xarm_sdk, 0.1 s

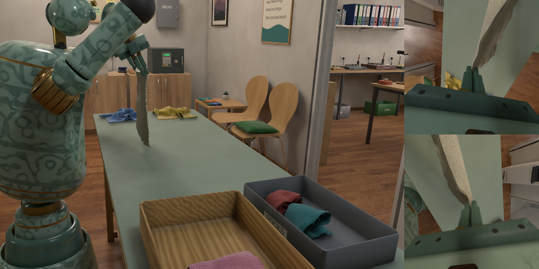R 378 31 323, 44 1 -90, 90 -1 44, 3. L 387 284 315, 46 0 -89, -89 0 -46, 3. Base. Camera 148 -1268 469, 32 91 -28, 95 -32 2
right.set_servo_cartesian([378.4, 31.3, 323.2, 153.8, -0.9, 89.7])
right.set_gripper_position(21)
left.set_servo_cartesian([387.1, 284.1, 315.0, -152.8, -0.2, -90.3])
left.set_gripper_position(22)
base.move(0.0, 0.0, 0.0)

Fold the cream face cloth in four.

right.set_servo_cartesian([380.2, 30.9, 310.8, 154.3, -0.8, 89.7])
right.set_gripper_position(3)
left.set_servo_cartesian([388.6, 284.5, 300.6, -153.5, 0.2, -90.3])
left.set_gripper_position(4)
base.move(0.0, -0.2, 0.0)
